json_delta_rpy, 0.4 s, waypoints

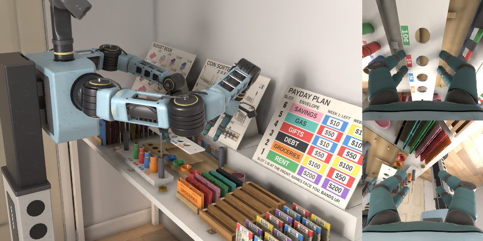R 438 -291 252, -27 33 -90, -77 -64 0, 59, tips 19 -38 131, 19 38 131, -19 38 131, -19 -38 131. L 493 55 104, 1 -1 -100, 100 0 1, 62, tips 19 38 131, 19 -39 131, -19 -39 131, -19 39 131. Base. Camera -395 -1441 788, 49 80 -34, 85 -52 0

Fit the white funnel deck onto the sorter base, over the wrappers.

{"right": {"position": {"x": 0.1, "y": -0.2, "z": -0.1}, "thumb": {"thumb_x": 0.0, "thumb_y": -0.1, "thumb_z": 0.0}, "index": {"index_x": 0.0, "index_y": 0.3, "index_z": 0.0}, "middle": {"middle_x": 0.0, "middle_y": 0.2, "middle_z": 0.0}, "ring": {"ring_x": 0.0, "ring_y": -0.2, "ring_z": 0.0}}, "left": {"position": {"x": -139.2, "y": 6.5, "z": 124.8}, "rotation": {"roll": 0.2, "pitch": 0.4, "yaw": 0.1}, "grip": 0.42, "thumb": {"thumb_x": 0.0, "thumb_y": -22.2, "thumb_z": -3.8}, "index": {"index_x": 0.0, "index_y": 34.7, "index_z": -8.2}, "middle": {"middle_x": 0.0, "middle_y": 34.7, "middle_z": -8.1}, "ring": {"ring_x": 0.0, "ring_y": -34.4, "ring_z": -8.9}}, "base": {"forward": 0.0, "left": 0.1, "turn_left": 0.0}}
